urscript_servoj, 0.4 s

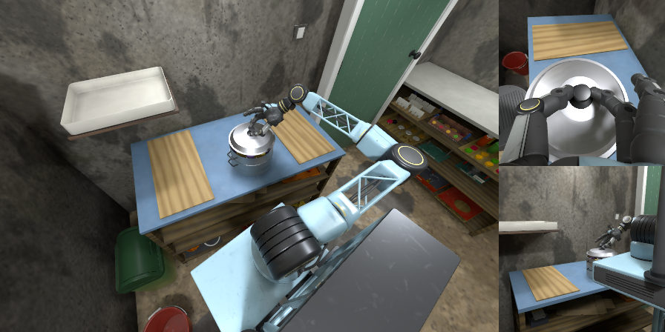R joints 101 93 94 108 -53 65 28, 583 -313 248, 41 62 -67, 86 -50 6, 24, tips 0 -25 174, 30 95 176, 0 22 177, -30 95 176. Torso joints 552. Camera -1 157 925, 48 -37 -80, -61 -79 0
servoj([1.7608, 1.6308, 1.6428, 1.8860, -0.9317, 1.1363, 0.4922])
rq_move(215)
set_thumb([0.000, -0.025, 0.174])
set_index([0.030, 0.095, 0.176])
set_middle([0.000, 0.022, 0.177])
set_ring([-0.030, 0.095, 0.176])
set_torso([0.552])

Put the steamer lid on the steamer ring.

servoj([1.7648, 1.6438, 1.6157, 1.8924, -0.9433, 1.1193, 0.4784])
rq_move(239)
set_thumb([0.000, 0.003, 0.162])
set_middle([0.000, -0.020, 0.154])
